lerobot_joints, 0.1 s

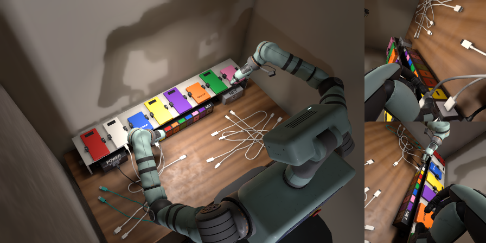R joints 46 64 -31 93 123 -86 -23, 499 -267 1043, 8 -2 -100, 26 97 0, 11, tips 14 22 90, 14 56 91, 5 37 63. L joints 33 19 -9 82 84 -97 -48, 530 146 896, 31 0 -95, 0 100 0, 3, tips 15 -27 90, 15 -48 92, 6 -38 52. Torso joints 317. Base. Camera -61 446 2074, 44 -32 -84, -56 -83 2
{"right_j1.pos": 46.4, "right_j2.pos": 64.0, "right_j3.pos": -31.4, "right_j4.pos": 93.1, "right_j5.pos": 123.5, "right_j6.pos": -85.6, "right_j7.pos": -23.3, "right_grip.pos": 14, "right_thumb_x.pos": 14.2, "right_thumb_y.pos": 22.3, "right_thumb_z.pos": 90.5, "right_index_x.pos": 14.4, "right_index_y.pos": 55.8, "right_index_z.pos": 91.4, "right_middle_x.pos": 5.4, "right_middle_y.pos": 36.6, "right_middle_z.pos": 62.5, "left_j1.pos": 33.3, "left_j2.pos": 18.6, "left_j3.pos": -9.2, "left_j4.pos": 82.2, "left_j5.pos": 84.4, "left_j6.pos": -97.0, "left_j7.pos": -47.7, "left_grip.pos": 4, "left_thumb_x.pos": 14.9, "left_thumb_y.pos": -27.4, "left_thumb_z.pos": 90.5, "left_index_x.pos": 15.2, "left_index_y.pos": -48.4, "left_index_z.pos": 91.8, "left_middle_x.pos": 5.6, "left_middle_y.pos": -37.6, "left_middle_z.pos": 52.5, "t1.pos": 317.1, "forward.pos": 0.0, "left.pos": 0.0, "turn_left.pos": 0.0}

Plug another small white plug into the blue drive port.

{"right_j1.pos": 46.5, "right_j2.pos": 63.9, "right_j3.pos": -31.4, "right_j4.pos": 93.0, "right_j5.pos": 123.4, "right_j6.pos": -85.7, "right_j7.pos": -23.3, "right_grip.pos": 14, "right_thumb_x.pos": 14.3, "right_thumb_y.pos": 22.3, "right_thumb_z.pos": 90.5, "right_index_x.pos": 14.3, "right_index_y.pos": 55.9, "right_index_z.pos": 91.4, "right_middle_x.pos": 5.4, "right_middle_y.pos": 36.8, "right_middle_z.pos": 63.0, "left_j1.pos": 36.3, "left_j2.pos": 19.5, "left_j3.pos": -8.9, "left_j4.pos": 77.0, "left_j5.pos": 87.4, "left_j6.pos": -98.9, "left_j7.pos": -48.1, "left_grip.pos": 0, "left_thumb_x.pos": 15.2, "left_thumb_y.pos": -32.7, "left_thumb_z.pos": 88.3, "left_index_x.pos": 16.0, "left_index_y.pos": -43.2, "left_index_z.pos": 88.7, "left_middle_x.pos": 5.6, "left_middle_y.pos": -37.4, "left_middle_z.pos": 52.7, "t1.pos": 317.1, "forward.pos": 0.2, "left.pos": 0.0, "turn_left.pos": 0.0}
